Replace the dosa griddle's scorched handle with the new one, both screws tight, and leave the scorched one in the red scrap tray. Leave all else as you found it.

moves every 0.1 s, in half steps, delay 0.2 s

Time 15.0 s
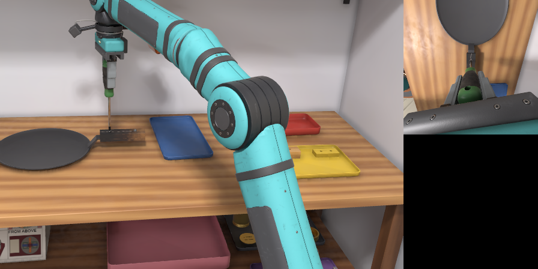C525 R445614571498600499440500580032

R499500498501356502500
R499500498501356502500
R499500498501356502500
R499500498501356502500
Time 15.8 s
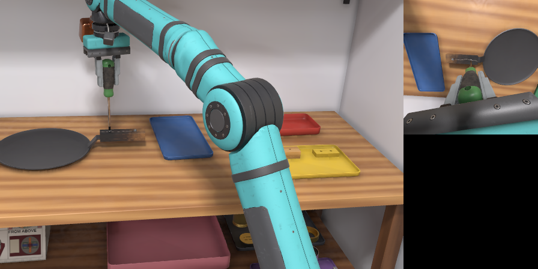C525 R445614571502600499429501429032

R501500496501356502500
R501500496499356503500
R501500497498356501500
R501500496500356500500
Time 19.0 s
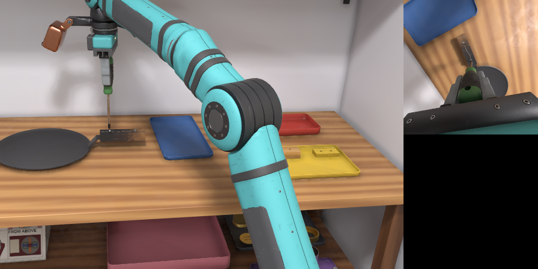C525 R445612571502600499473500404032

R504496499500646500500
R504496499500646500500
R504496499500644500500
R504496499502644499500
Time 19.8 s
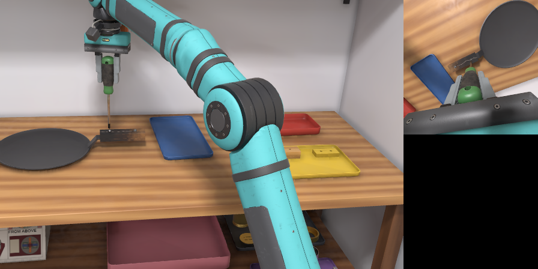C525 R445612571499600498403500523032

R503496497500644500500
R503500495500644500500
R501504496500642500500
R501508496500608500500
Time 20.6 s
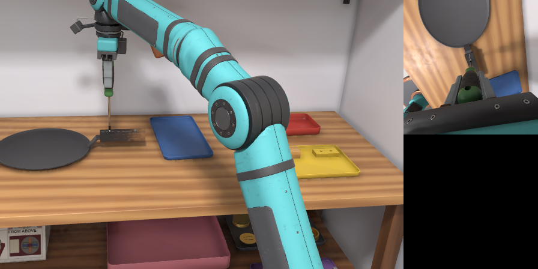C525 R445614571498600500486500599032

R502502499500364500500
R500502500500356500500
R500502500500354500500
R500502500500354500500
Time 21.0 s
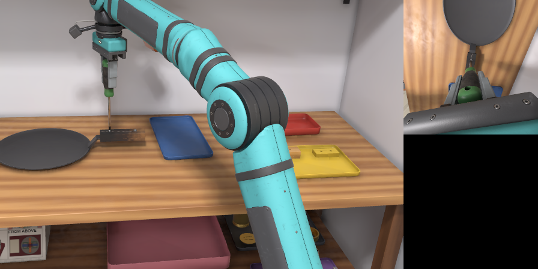C525 R445614571499600499430500571032

R500502500501354502500
R499502498501354502500
R499502498499352503500
R499502498501352502500
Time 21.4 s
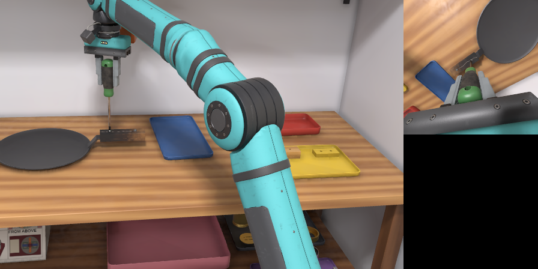C525 R445614571501600498400501498032

R499500498499352503500
R499500498499352503500
R501500497498352501500
R501500496498354501500
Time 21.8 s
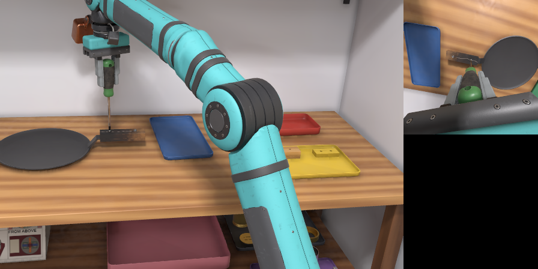C525 R445614571502600499433501426032

R501500496500354500500
R501500496498354501500
R501500496498352501500
R503500495498352501500
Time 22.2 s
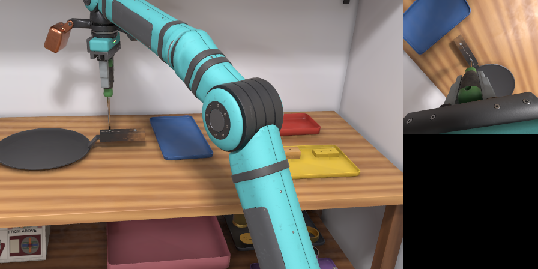C525 R445614571503600501508501400032

R503500495500352500500
R503500495500352500500
R503500497499354498500
R503500497499354498500
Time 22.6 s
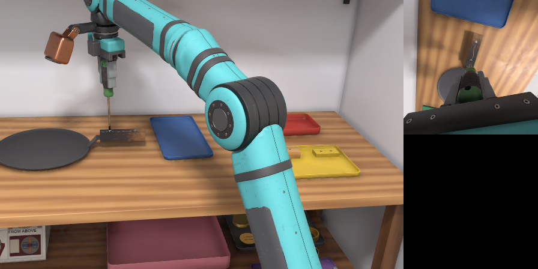C525 R445614571501600503579501438032

R503500497499354498500
R503492497499382498500
R502480499499426498500
R501476497500494500500
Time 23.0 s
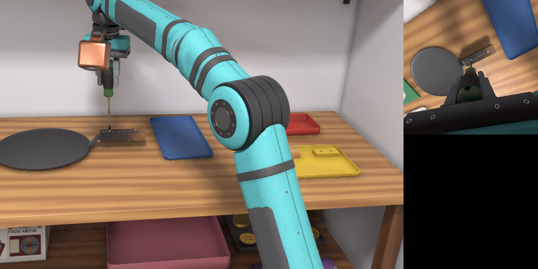C525 R445614571500600503599500512032

R501482497500560500500
R501492497501608502500
R499498498501632502500
R500498500501642502500
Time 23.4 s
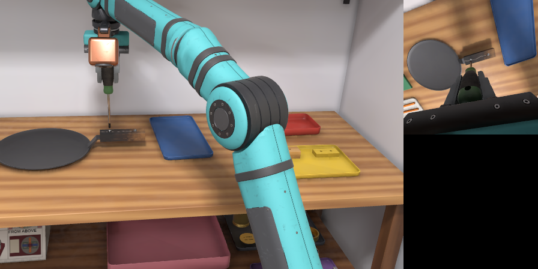C525 R445612571501600503600499496032

R502496499501644502500
R502496499501646502500
R502496499501646502500
R502496499500646500500
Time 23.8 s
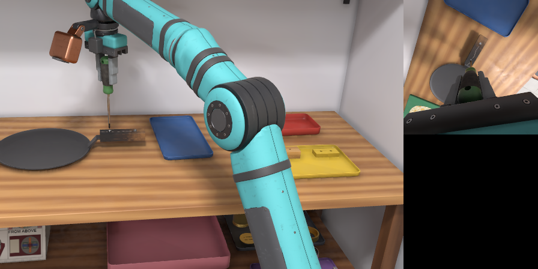C525 R445612571502600502567500425032

R502494499500644500500
R502494499500644500500
R504496499501644502500
R504496499502646499500
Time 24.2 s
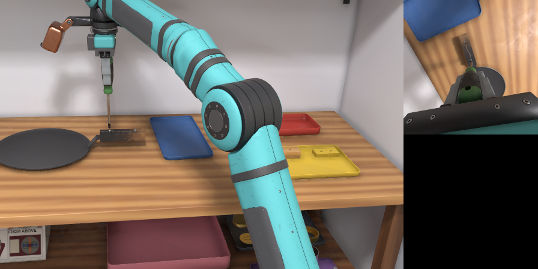C525 R445612571503600499491500400032

R504496499502646499500
R504496499500646500500
R504498499500646500500
R504496499500644500500
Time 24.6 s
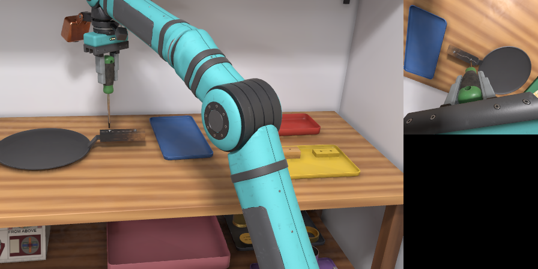C525 R445612571501600498415500447032

R503496497502644499500
R503496497502644499500
R505496496500644500500
R505496496500646500500
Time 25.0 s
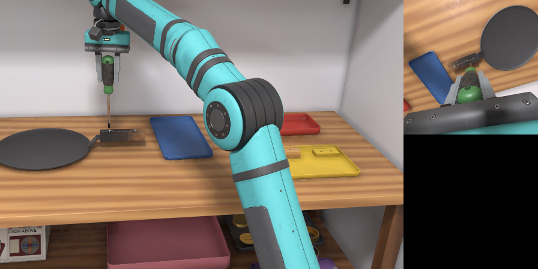C525 R445612571499600498401500515032

R503496497500646500500
R503498495500646500500
R503502495500644500500
R503504495500624500500
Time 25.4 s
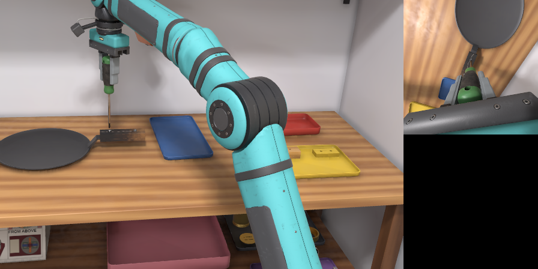C525 R445612571498600499443499582032

R501502497500582500500
hold
hold
hold
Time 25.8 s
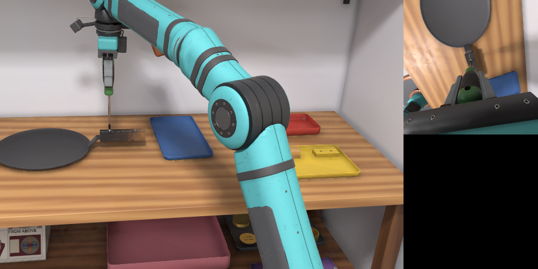C525 R445613571498600501494499600032

R503496497500502500500
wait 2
R502502499
R502506499498494501500
R502506499498456501500
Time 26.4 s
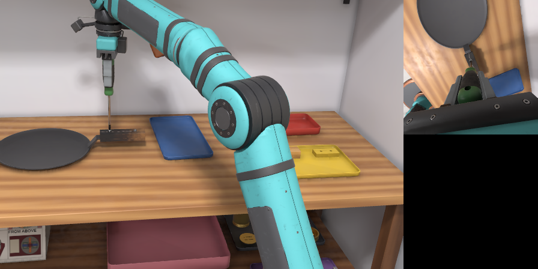C525 R446613571498600500496499600032

R504502499500412500500
R502500499501378502500
R502500499501362502500
R500500500500356500500
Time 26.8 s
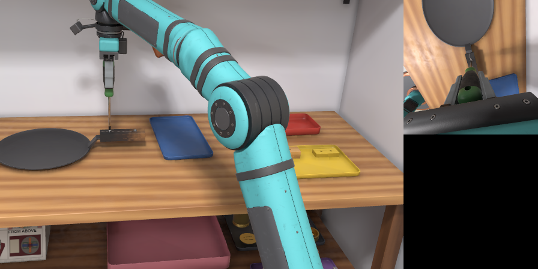C525 R446614571498600499468500595032

R500498500502354499500
R499498498503354501500
R499498498501356502500
R499498498501356502500
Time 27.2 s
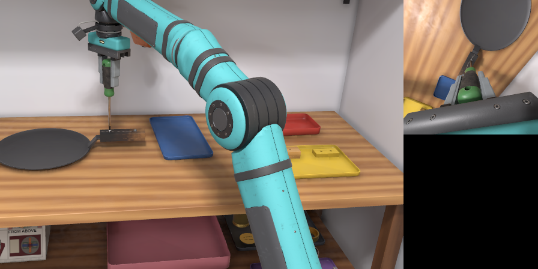C525 R445614571500600497410501543032

R499498498501354502500
R501498497501354502500
R501498497501354502500
R501498496501356502500
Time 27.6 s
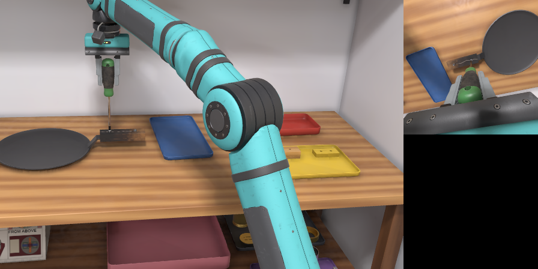C525 R445614571502600498407501464032

R501498496500356500500
R501498496500354500500
R501498497498354501500
R501498497498354501500
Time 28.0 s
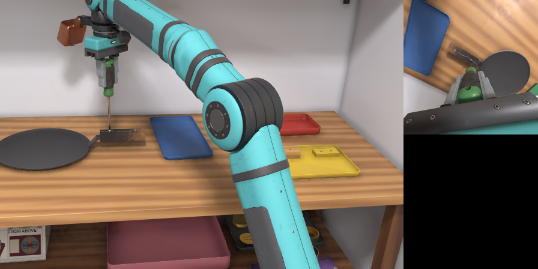C525 R445614571502600500462501408032

R501498497498354501500
R503498495500354500500
R503498495500356500500
R503498495500356500500
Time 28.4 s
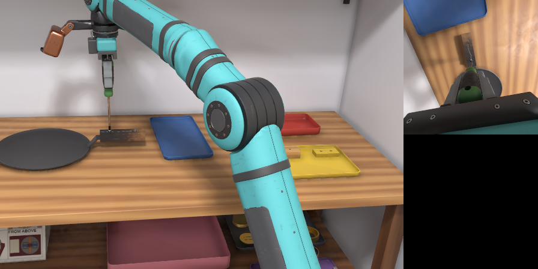C525 R445614571502600501551500414032

R503498497500356500500
R503498497500354500500
R503498497500358500500
R503488497500390500500
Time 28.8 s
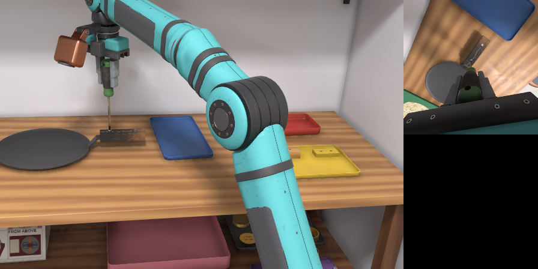C525 R445614571500600502595501468032

R501476497499438498500
R501474497500508500500
R501482497500572500500
R501494497500616500500
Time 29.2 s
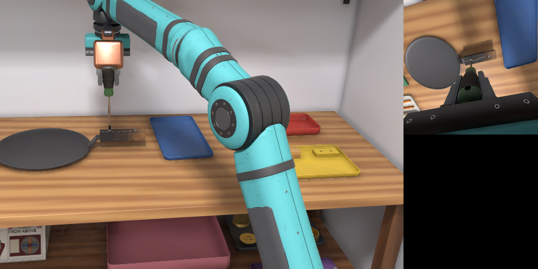C525 R445612571499600502597500523032

R499498498500636500500
R500498500500642500500
R502496499500644500500
R502496499501644502500
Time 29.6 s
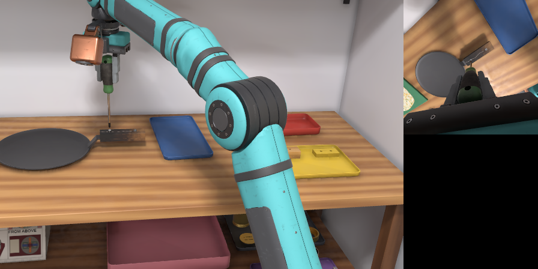C525 R445612571501600502589500454032

R502496499501644502500
R502494499503644501500
R502496499500644500500
R502496499500646500500
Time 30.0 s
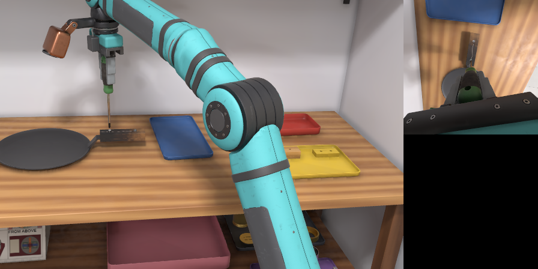C525 R445612571502600500537500407032

R504496499500646500500
R504496499500646500500
R504496499500646500500
R504496499500646500500
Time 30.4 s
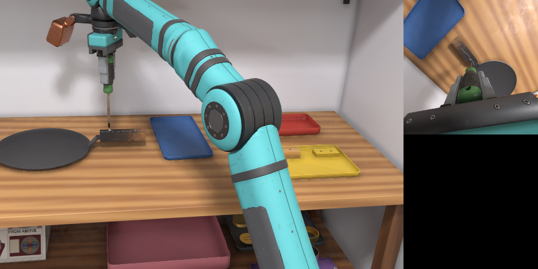C525 R445612571502600498449499414032

R504496499500644500500
R504496499501644497500
R504496499501644497500
R503496497499644498500
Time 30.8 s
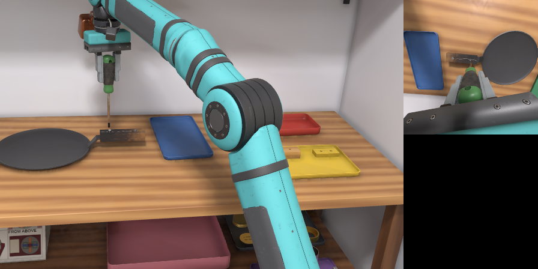C525 R445612571500600497405499469032

R505496496500644500500
R504496494500644500500
R504496494500646500500
R503498495500646500500
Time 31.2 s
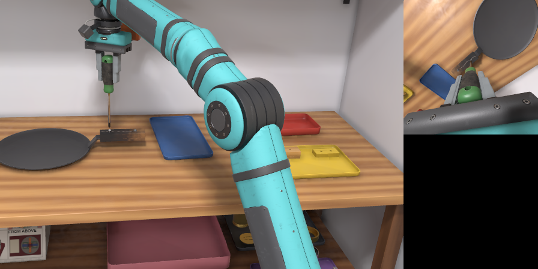C525 R446612571498600498417500556032

R501502496500646500500
R501508497500616500500
R501512497500572500500
R502510499500506500500
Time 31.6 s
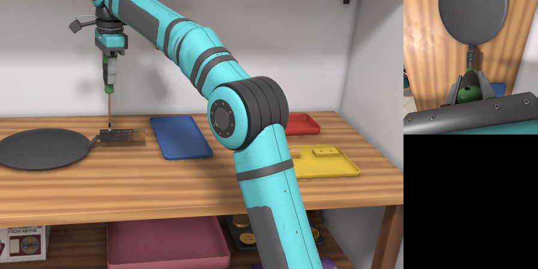C525 R446612571498600500481499598032

R502506499500440500500
R502500499500392500500
R502498499500368500500
R502498499500360500500
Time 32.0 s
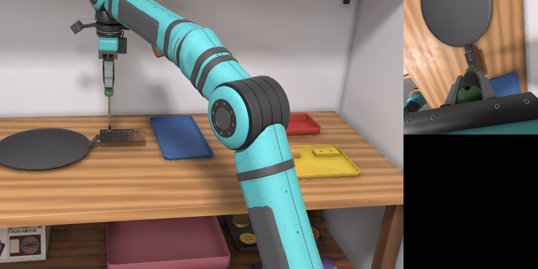C525 R446614571498600499474500597032

R502498499501356502500
R502498499501356502500
R499498498501354502500
R499498498503354501500
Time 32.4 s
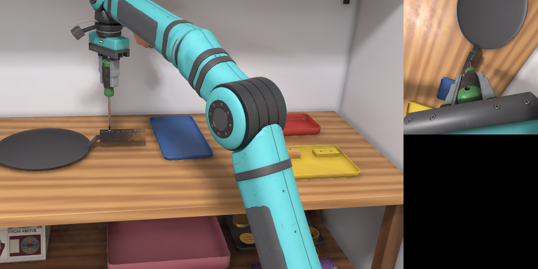C525 R445614571499600497409500541032

R499498498503354501500
R499498498501356502500
R501498497501356502500
R501498497501356502500
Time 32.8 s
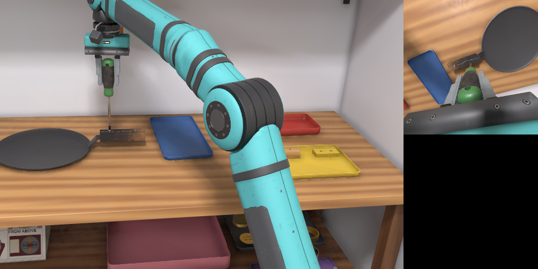C525 R445614571501600498404501471032

R501498496501354502500
R501498496500354500500
R501498496500354500500
R501498497498354501500
